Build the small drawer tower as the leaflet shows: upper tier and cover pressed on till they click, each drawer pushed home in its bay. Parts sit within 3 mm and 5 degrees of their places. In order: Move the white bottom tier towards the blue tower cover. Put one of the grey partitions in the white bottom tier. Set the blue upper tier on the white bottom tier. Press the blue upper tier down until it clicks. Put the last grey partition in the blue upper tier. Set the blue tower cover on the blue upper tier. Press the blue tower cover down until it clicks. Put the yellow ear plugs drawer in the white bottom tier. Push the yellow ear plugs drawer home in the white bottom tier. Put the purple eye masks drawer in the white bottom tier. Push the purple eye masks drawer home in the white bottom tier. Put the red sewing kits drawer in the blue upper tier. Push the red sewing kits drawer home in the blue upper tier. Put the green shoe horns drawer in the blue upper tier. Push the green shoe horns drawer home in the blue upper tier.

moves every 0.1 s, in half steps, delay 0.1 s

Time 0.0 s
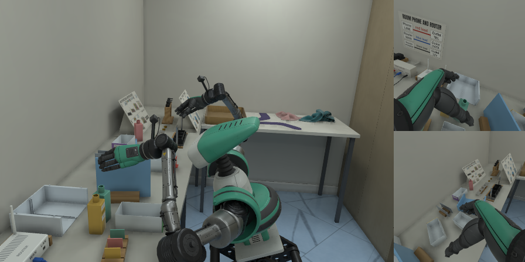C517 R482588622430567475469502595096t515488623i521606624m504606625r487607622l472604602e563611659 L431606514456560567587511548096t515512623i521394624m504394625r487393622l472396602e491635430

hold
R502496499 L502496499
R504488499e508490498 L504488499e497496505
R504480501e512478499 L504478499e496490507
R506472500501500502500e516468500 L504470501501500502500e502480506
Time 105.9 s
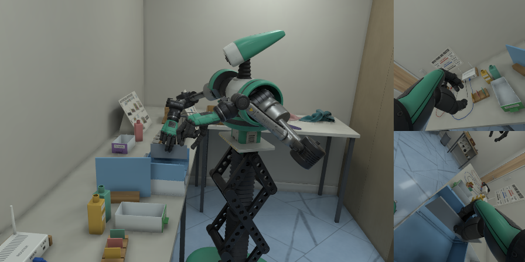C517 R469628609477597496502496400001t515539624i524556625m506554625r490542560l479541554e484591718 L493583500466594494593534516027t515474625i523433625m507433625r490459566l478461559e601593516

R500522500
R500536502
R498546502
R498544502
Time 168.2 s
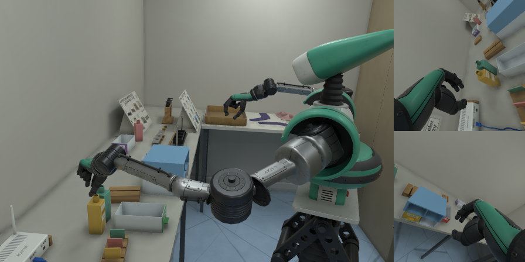C517 R541584615468594512411466531026t515527624i523567625m507567625r490540566l478539559e663557609 L419614476462591514534528410026t515474624i524433625m506433625r490460566l479461559e517580409

B525485485
B528484483
B530482481
B532480479
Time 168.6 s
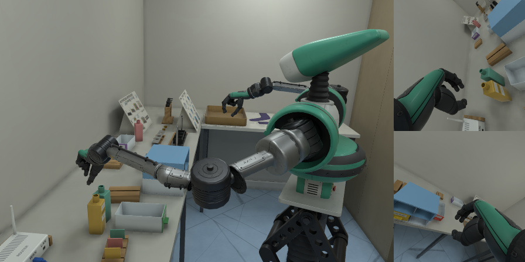C517 R539584632468594514413466536026t515527624i523567625m507567625r490540566l478539559e661557617 L409614500463591516529528408026t515474624i524433625m506433625r490460566l479461559e505580425

B534479478
B537478477
B539477476
B540476475
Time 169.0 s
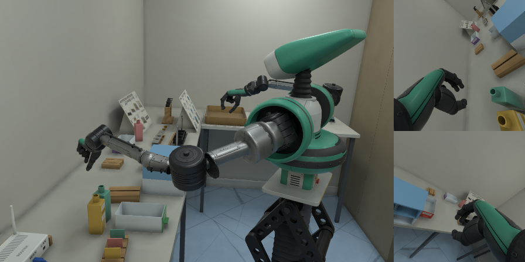C517 R539584652469594516416466542026t515527624i523567625m507567625r490540566l478539559e660557628 L400614530464591519522528407026t515474624i524433625m506433625r490460566l479461559e490580448

B541475474
B542474473
B543473473
B544473472
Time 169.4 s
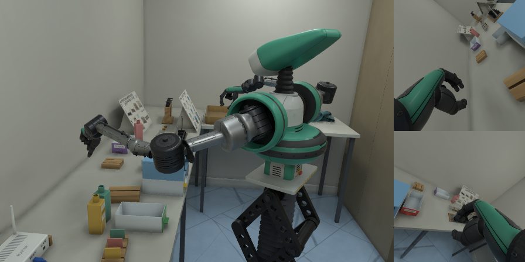C517 R540584675471594518420466549026t515527624i523567625m507567625r490540566l478539559e659557642 L392614565466591522515528405026t515474624i524433625m506433625r490460566l479461559e476580475

B545473472
B545473472
B545472472
B544473472
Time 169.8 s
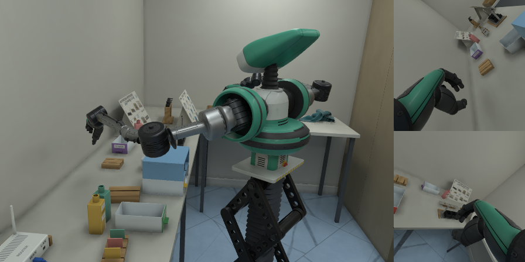C517 R543585699473594521424466555026t515527624i523567625m507567625r490540566l478539559e659557656 L386614602468591525506528404026t515474624i524433625m506433625r490460566l479461559e462580506

B543473472
B543474473
B542474474
B541475474
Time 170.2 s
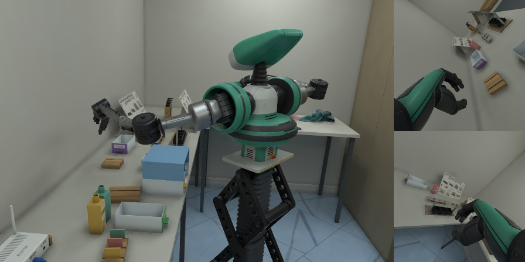C517 R549585722474594523429466561026t515527624i523567625m507567625r490540566l478539559e660557669 L384614638470591527499528404026t515474624i524433625m506433625r490460566l479461559e452580536

B539476475
B537478477
B535478478
B534480479
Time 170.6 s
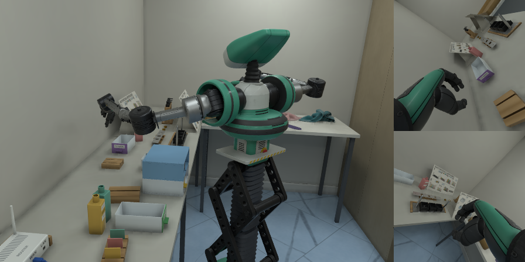C517 R554585739476594524433466566026t515527624i523567625m507567625r490540566l478539559e662557681 L384614665472591529493528404026t515474624i524433625m506433625r490460566l479461559e445580563

B531481480
B529483482
B526484484
B523486485
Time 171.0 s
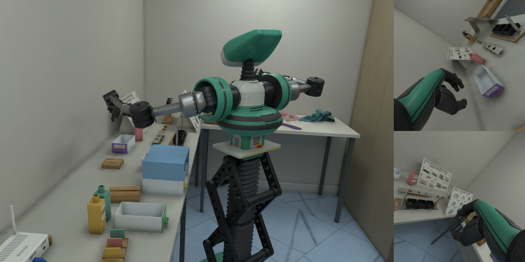C517 R559585754477594525437466569026t515527624i523567625m507567625r490540566l478539559e664557690 L386614690473591530487528405026t515474624i524433625m506433625r490460566l479461559e440580584

B520488487
B518490489
B514492491
B511493493
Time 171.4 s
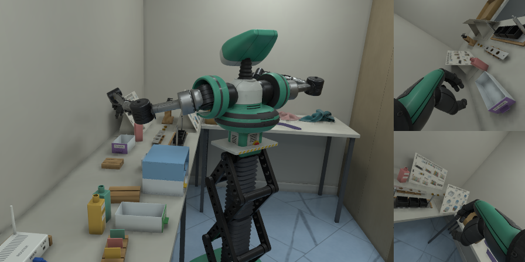C517 R563585763478594526439466572026t515527624i523567625m507567625r490540566l478539559e666557695 L387614705474591531484528405026t515474624i524433625m506433625r490460566l479461559e438580597

B508495495
B505497497
hold
hold
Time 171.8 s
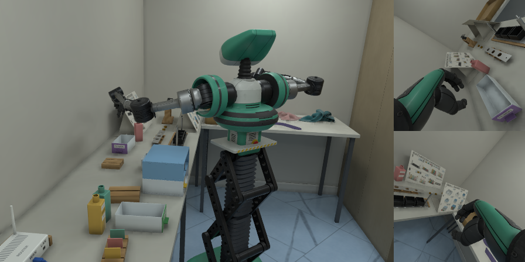C517 R565585765478594526440466572026t515527624i523567625m507567625r490540566l478539559e666557697 L388614709475591532483528405026t515474624i524433625m506433625r490460566l479461559e438580601

hold
hold
hold
hold
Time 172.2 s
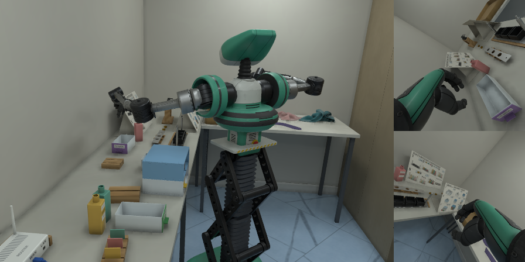C517 R565584765478594527440466572026t515527624i523567625m507567625r490540566l478539559e666557697 L388614709475591532483528406026t515474624i524433625m506433625r490460566l479461559e438580601

E514500
E541500
E575500
E602500
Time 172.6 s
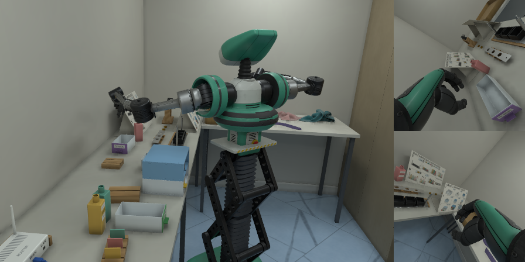C517 R565584765478594527440466572026t515527624i523567625m507567625r490540566l478539559e666557697 L388614709475591532483528406026t515474624i524433625m506433625r490460566l479461559e438580601

E613500
E605500
E578500
hold
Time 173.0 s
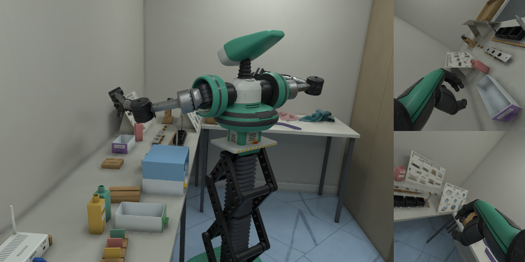C517 R565585765478594527440466572026t515527624i523567625m507567625r490540566l478539559e666557697 L388614709475591532483528406026t515474624i524433625m506433625r490460566l479461559e438580601

hold
hold
hold
hold
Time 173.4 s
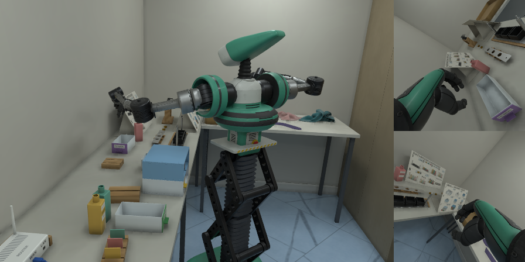C517 R565585765478594527440466572026t515527624i523567625m507567625r490540566l478539559e666557697 L388614709475591532483528406026t515474624i524433625m506433625r490460566l479461559e438580601

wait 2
L501514497
L498532494
L495558489
L494578487500498500500
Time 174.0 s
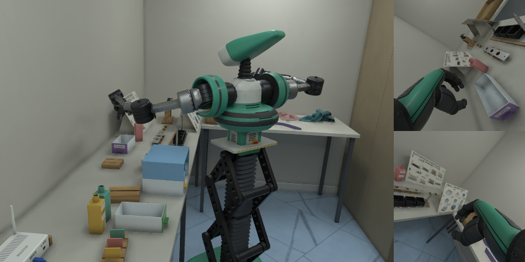C517 R565585765478594527440466572026t515527624i523567625m507567625r490540566l478539559e666557697 L387623707475591531483528405026t515474624i524433625m506433625r490460566l479461559e439582600

L495590486
L495590486500498500500
L496584491
L497574495501498502500
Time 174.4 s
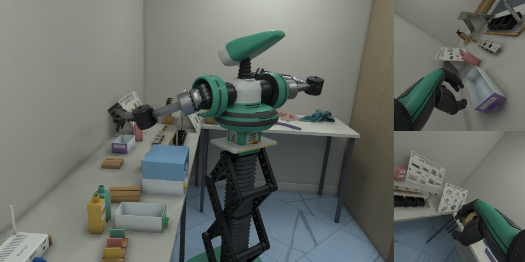C517 R565584765478594527440466572026t515527624i523567625m507567625r490540566l478539559e666557697 L386640705474591531484528405026t515474624i524433625m506433625r490460566l479461559e441590601

L499558498
L500538500
L502518499
L502506499
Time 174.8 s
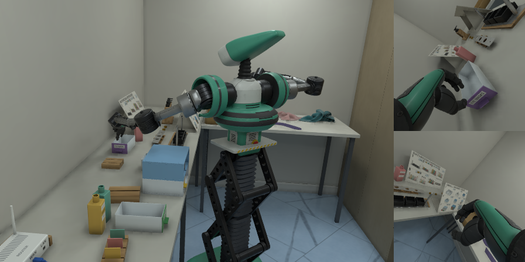C517 R565585765478594527440466572026t515527624i523567625m507567625r490540566l478539559e666557697 L386649705474591532485528405026t515474624i524433625m506433625r490460566l479461559e443594603

hold
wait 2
L502508503
L503520505500502500500
L505538507e505512521
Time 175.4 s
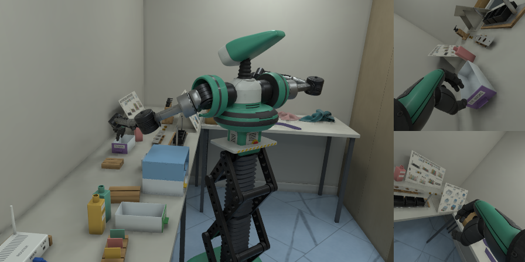C517 R565584765478594527440466572026t515527624i523567625m507567625r490540566l478539559e666557697 L387650705474591532485528405026t515474624i524433625m506433625r490460566l479461559e444595604

L504548509500502500500
L502550506500502500500
L501548502
L502536499
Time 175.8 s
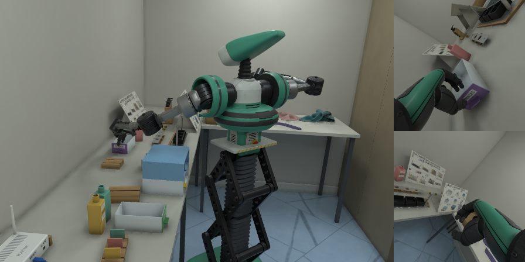C517 R565585765478594527440466572026t515527624i523567625m507567625r490540566l478539559e666557697 L387660706474591532483528406026t515474624i524433625m506433625r490460566l479461559e446599610

L502520499
L502508499
L500502500
hold
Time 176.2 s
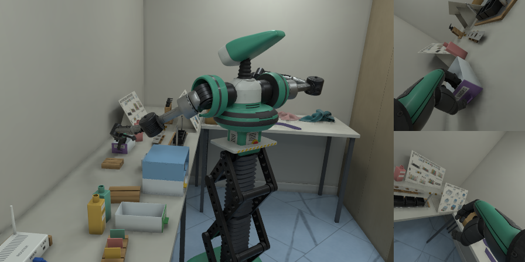C517 R565584765478594527440466572026t515527624i523567625m507567625r490540566l478539559e666557697 L387664706474591532483528406026t515474624i524433625m506433625r490460566l479461559e447600611

Lt500497500i500503500m500503500
Lt500495500i500505500m500505500
Lt500495500i500505500m500505500
Lt500496500i500506500m500505500
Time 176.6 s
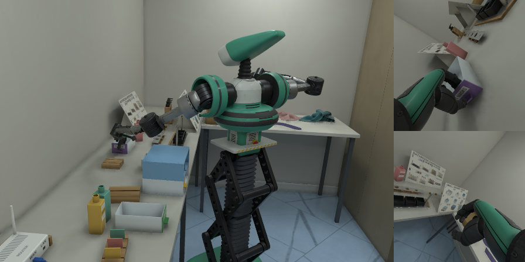C517 R565585765478594527440466572026t515527624i523567625m507567625r490540566l478539559e666557697 L387664706474591532483528406018t515469624i524437625m506437625r490460566l479461559e447600612

Lt500496500i500505500m500505500
Lt500496500i499506500m500505500
Lt500496500i499506500m500506500
Lt500496500i500506500m500506500
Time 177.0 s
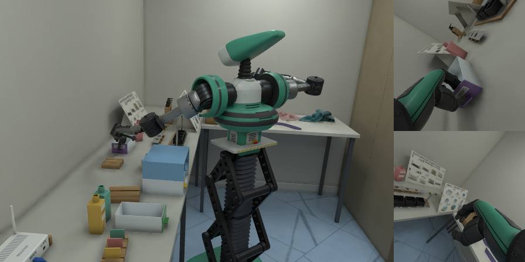C517 R565585765478594527440466572026t515527624i523567625m507567625r490540566l478539559e666557697 L387664706474591532483528406006t515465624i524444626m506444626r490460566l479461559e447600612

Lt500495500i500506500m500506500
Lt500495500
Lt500496498i499504498m500503498
Lt501486494i498508496m499506496r500499498l500500498
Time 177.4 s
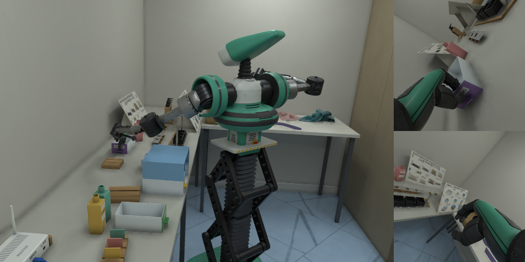C517 R565585765478594527440466572026t515527624i523567625m507567625r490540566l478539559e666557697 L387664706474591532483528406000t515463625i524448626m506448626r490460566l479461559e447600611

Lt503478490i497510495m499509494r500500497l501500497
Lt503477490i497510495m499510494r500500497
Li497511495r500500497l501499497
Lt503479491m499511494r500500497
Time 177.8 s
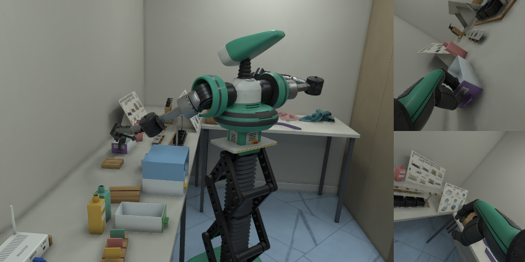C517 R565585765478594527440466572026t515527624i523567625m507567625r490540566l478539559e666557697 L387664706474591532483528406000t515461624i524448625m505448625r491460561l479460555e447600612

Lr500500497l500500498
Lr500500497l500500498
hold
L500498500r499499497l500499498
L500494500
L500484500
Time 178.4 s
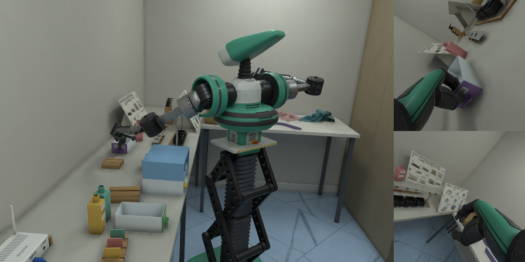C517 R565585765478594527440466572026t515527624i523567625m507567625r490540566l478539559e666557697 L387664706474591532483528406000t515461624i524448625m505448625r490459557l479459552e447600611

L499468498r500499499l500499499
L501452497
L503430498
L505414497r500498499
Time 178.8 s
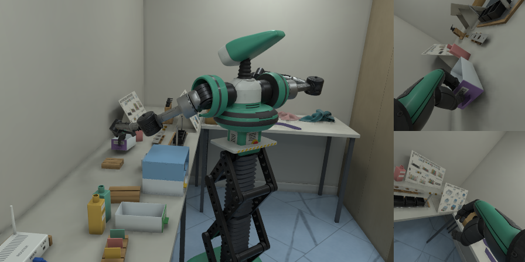C517 R565585765478594527440466572026t515527624i523567625m507567625r490540566l478539559e666557697 L388652706474591532483528405000t514461624i524449625m505447625r490458556l478458551e444596606

L508406494e478454457
L515404490e479450456
L523404484e485452450
L531408481
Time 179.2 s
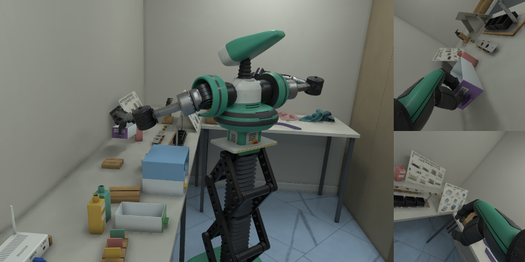C517 R565584765478594527440466572026t515527624i523567625m507567625r490540566l478539559e666557697 L391634704474591532483528405000t514461624i524449625m505447625r490457556l478458551e440586596

L541414474
L549422469
L559432462
L565442457
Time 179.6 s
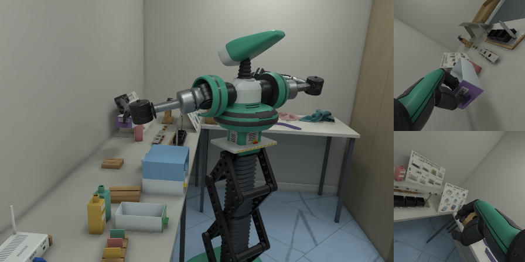C517 R565585765478594526440466572026t515527624i523567625m507567625r490540566l478539559e666557697 L401617697474591532483528405000t514461624i524449625m505447625r490457556l478458551e440576582

L572454453500502500500
L576466452
L576478452
L571484456
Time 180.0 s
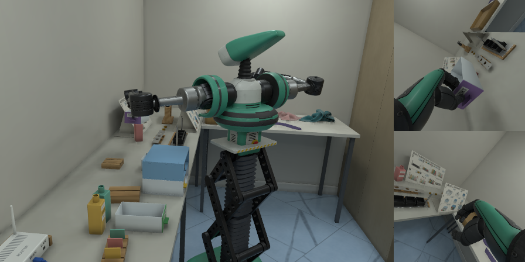C517 R565585765478594527440466572026t515527624i523567625m507567625r490540566l478539559e666557697 L417609686474591532483528405000t514461624i524449625m505447625r490457556l478458551e444563568

L555492464
L536496478502502499500
L518500490
hold
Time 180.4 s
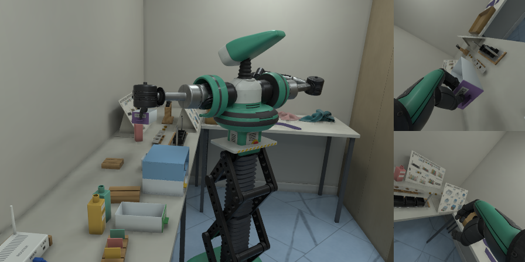C517 R565584765478594527440466572026t515527624i523567625m507567625r490540566l478539559e666557697 L425608680474591532482528406000t514461624i524449625m505447625r490457556l478458551e448556562

hold
hold
hold
B500498503
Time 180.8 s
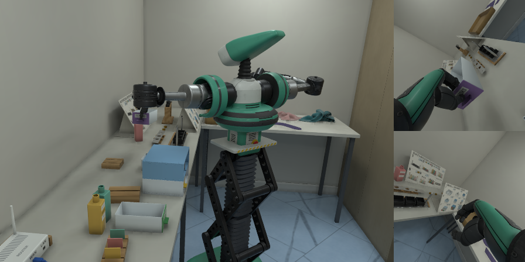C517 R565585765478594527440466572026t515527624i523567625m507567625r490540566l478539559e666557697 L425609680475591532482528406000t514461624i524449625m505447625r490457556l478458551e448556562

B499495510
B497492517
L503496501 B496489523
Li497512495m501512493 B496485530
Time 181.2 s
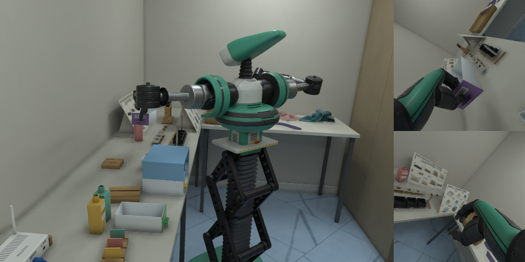C517 R561585766477594526437466569026t515527624i523567625m507567625r490540566l478539559e666557703 L426609675473591531487528405000t514461624i524449625m505447625r490457556l478458551e454556558

B495482537
B494479544
B493476550
B493474555
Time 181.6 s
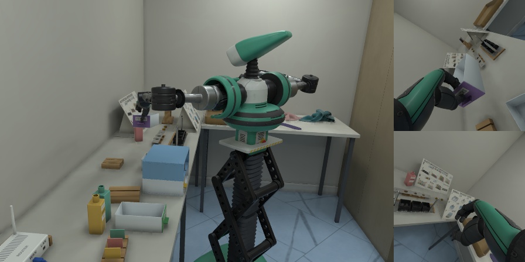C517 R552584769474594522428466560026t515527624i523567625m507567625r490540566l478539559e664557719 L430608661470591527499528404000t515461624i525450625m509447626r490457556l478458551e473556548

B492471560
B492468565
B491466570
B491465574
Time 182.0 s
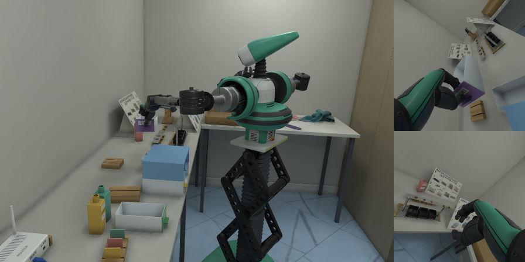C517 R537584770470594516417466543026t515527624i523567625m507567625r490540566l478539559e658557743 L441608638464591520520528406000t515461624i525450625m509447626r490457556l478458551e504556538

Lt504479492i496510496 B490463577
B490461579
B490460582
Lt505478491 B491460583
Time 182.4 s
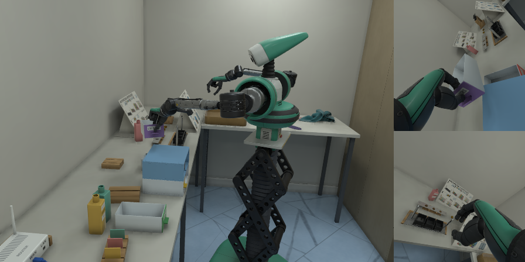C517 R522584768467594509409466525026t515527624i523567625m507567625r490540566l478539559e644557771 L456608619461591512539528413000t515461624i523450625m509447626r490457556l478458551e543556535

B490459584
Li497510496m496514492 B490459585
B490459585
B490459584
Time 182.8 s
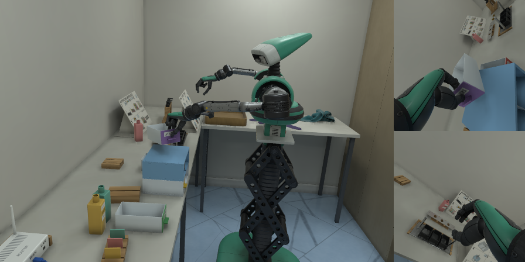C517 R504584762466594501406466501026t515527624i523567625m507567625r490540566l478539559e622557795 L479608601459591502560528425000t515461624i523449625m509447626r490457556l478458551e584556541

B490460582
B491461580
B491463578
B491464575
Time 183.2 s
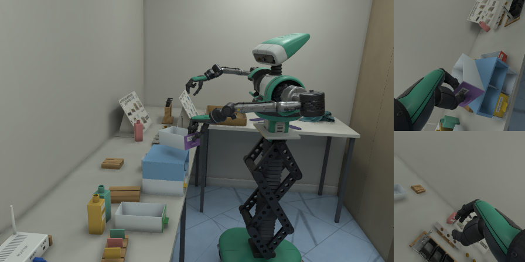C517 R490584752467594492409466478026t515527624i523567625m507567625r490540566l478539559e596557813 L504608590460591491577528442000t515461624i523449625m509447625r490457556l478458551e620556557

B491466571
B491468566
B492470562
Lt506478491i499509496m496514492 B493472557
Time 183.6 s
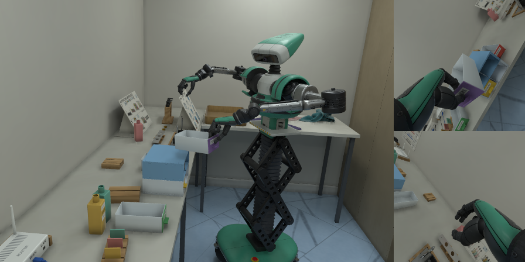C517 R479584740469594485416466458026t515527624i523567625m507567625r490540566l478539559e572557822 L529608585463591483588528461000t515461624i523449625m509447625r490457556l478458551e647556577

B493475552
B493478546
B494481539
Lm496515491 B496484532
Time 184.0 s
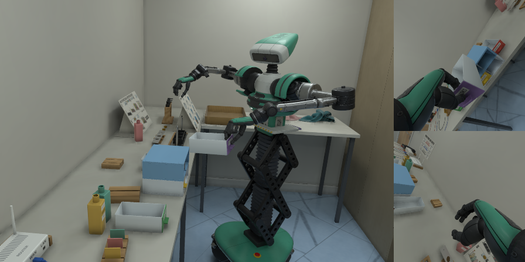C517 R474585733471594481422466448026t515527624i523567625m507567625r490540566l478539559e554557826 L543608585465591478592528472000t516461624i525449625m509447625r490457556l478458551e663556594

B497488526
B497491520
Lm500513492 B498494513
hold
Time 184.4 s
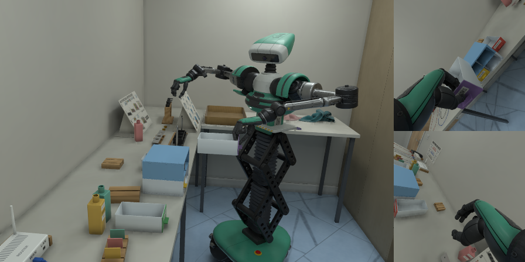C517 R472585729472594479425466443026t515527624i523567625m507567625r490540566l478539559e546557827 L550608586467591476593528478000t516461624i525448626m502449625r490457556l478458551e670556602

Lm502511494
hold
Lt503478491i496511495
Lm498512493
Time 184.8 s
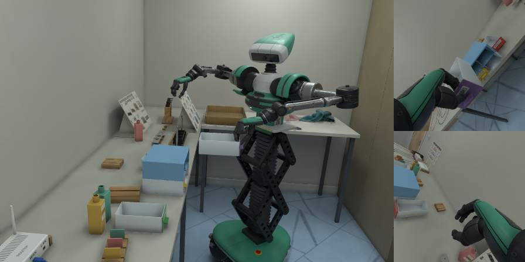C517 R472584728472594480425466443026t515527624i523567625m507567625r490540566l478539559e545557827 L550608585467591476593528478000t518461624i524448626m509449625r490457556l478458551e670556602

hold
hold
hold
Lt500479490m496512492
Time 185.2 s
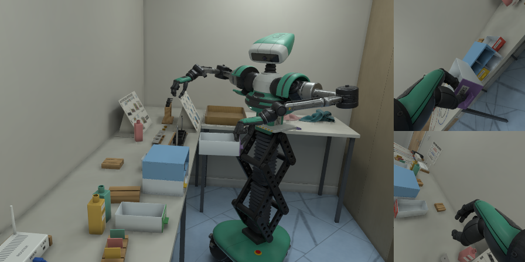C517 R472585729472594480425466443026t515527624i523567625m507567625r490540566l478539559e546557827 L550608585467591476593528477000t519461624i524448626m509449625r490457556l478458551e670556602

hold
L500500500
L506512501
L514528502
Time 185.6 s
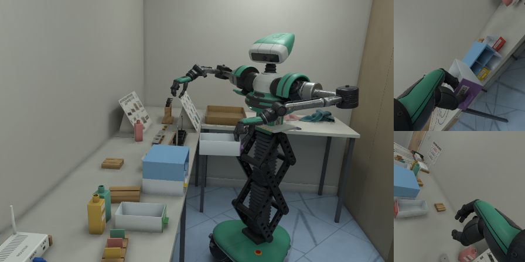C517 R472585729472594480425466443026t515527624i523567625m507567625r490540566l478539559e546557827 L550609585467591476593528477000t518461624i524448625m508449624r490457556l478458551e670556602

L525550503
L532568506
L523570517500500503500
L504560532t499479492m497511494
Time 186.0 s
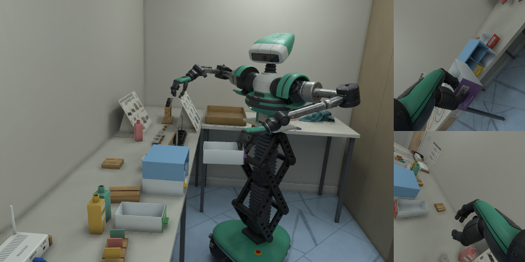C517 R472584729472594480425466443026t515527624i523567625m507567625r490540566l478539559e546557827 L556622587466591476593529478000t518461623i524448625m508449624r490457556l478458551e671554603

L485542547500500503500
L472528552499500506500
L466522551499500506500
L464534555499500506500
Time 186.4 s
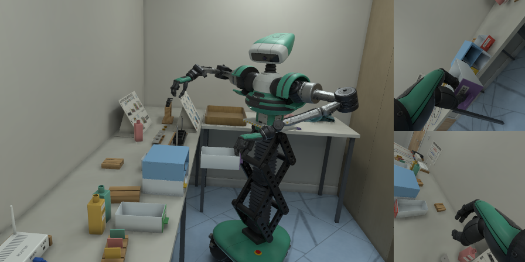C517 R472585729472594480425466443026t515527624i523567625m507567625r490540566l478539559e546557827 L551630598464590476592531477000t518461624i524448625m509449625r490457556l478458551e668561601

L461548558499500506500t499479491i498510496
L463564554499500508500
L470578543
L479582531499500506500
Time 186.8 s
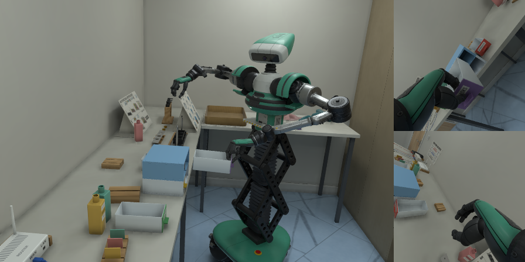C517 R472585729472594480425466443026t515527624i523567625m507567625r490540566l478539559e546557827 L544644609460589476591535477000t518461624i525448625m509449625r490457556l478458551e659573598

L486580521499500506500
L494566512
L496544505t498479491i497509497m496512493e486530505
L498524501e491514502
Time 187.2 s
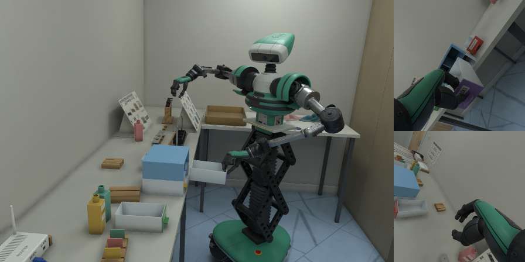C517 R472584729472594480425466443026t515527624i523567625m507567625r490540566l478539559e546557827 L542659613458588476590536477000t516461624i525448626m504448625r490457556l478458551e655584599

hold
L500502500m503509495
L500498500
hold
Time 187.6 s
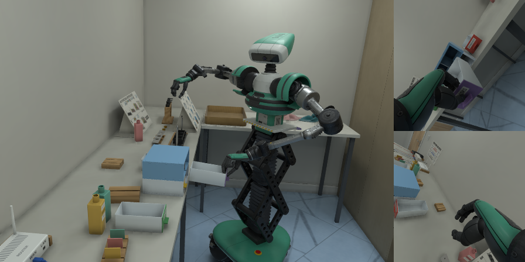C517 R472585729472594480425466443026t515527624i523567625m507567625r490540566l478539559e546557827 L542660613459588476590536477000t515461624i525449626m507447626r490457556l478458551e654584599

Lm499512493
hold
L501500502t501480492i497506497m499514492
L502500503500500500500t501481492m501512493
